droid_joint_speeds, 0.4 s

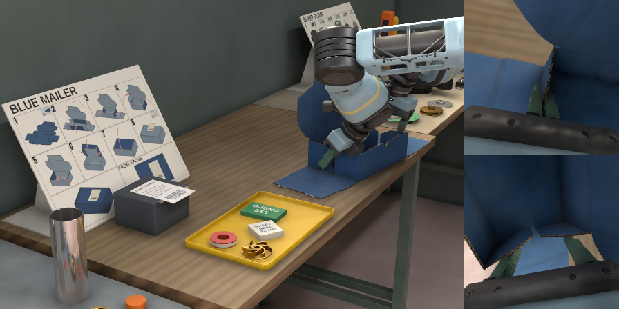R joints 67 38 -69 115 42 -93 -14, 444 -163 832, 26 -3 -97, 96 -14 26, 78. L joints 103 20 -123 105 30 -60 105, 504 67 804, 58 -10 -81, -16 -99 0, 3. Torso joints 458. Base. Camera -187 1602 1436, 50 -79 -34, -85 -53 0

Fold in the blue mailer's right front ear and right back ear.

[-0.08, 0.11, 0.05, 0.09, 0.02, 0.23, 0.12, 0.29, 0.23, -0.13, -0.01, 0.10, 0.28, -0.32, -0.23, 1.00, 0.000, 0.000, 0.000, 0.000]
